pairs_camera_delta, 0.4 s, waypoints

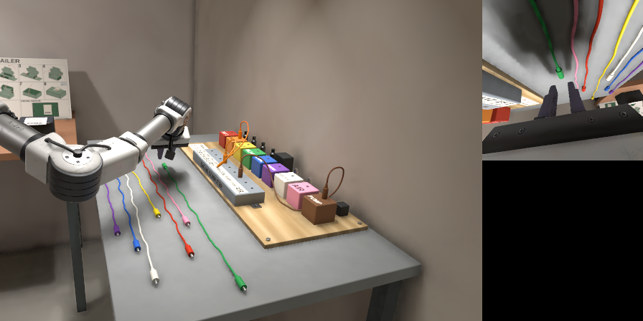R -242 -19 1200, -30 51 81, -92 8 -39, 22. Base. Camera 443, 6 -94 -33

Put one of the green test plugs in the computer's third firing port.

position x=-3 y=+31 z=+12 rotation rx=+0.0 ry=+0.4 rz=+0.1
